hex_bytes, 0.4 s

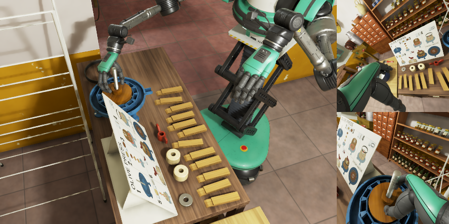R -199 883 942, 27 92 -28, -71 -1 -70, 55, tips 16 12 124, 23 81 125, 6 84 125, -10 41 61, -22 40 54. L 253 644 694, 0 100 0, 71 0 70, 96, tips 15 12 123, 21 -106 124, 4 -106 125, -13 -107 122, -28 -104 102. Base. Camera 1018, 2 74 67, 100 -2 0

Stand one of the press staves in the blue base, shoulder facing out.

68269C6928697246486CC7F280B8008008008008007E87FF8007E683480C7EA83E800800800800800800000800800800800800800800800800800800800800800800800800800
